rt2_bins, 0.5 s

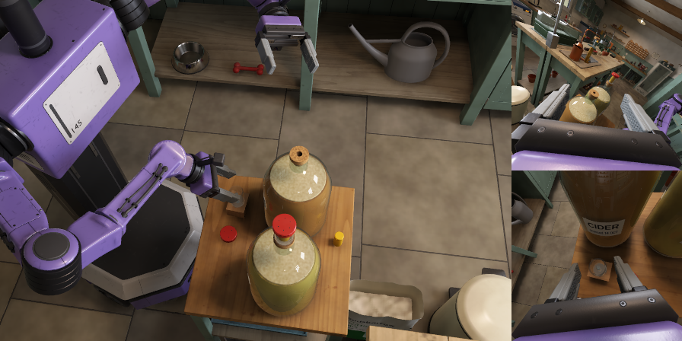R 450 48 124, 50 37 -78, 59 -81 0, 62. L 521 245 400, 67 -73 -14, -66 -67 33, 94. Base. Camera 816 -420 1172, -27 44 -86, 89 46 -4

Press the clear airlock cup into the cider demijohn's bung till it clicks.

0 133 133 108 128 128 128 88 128 128 128 128 128 128 0 128 128 128
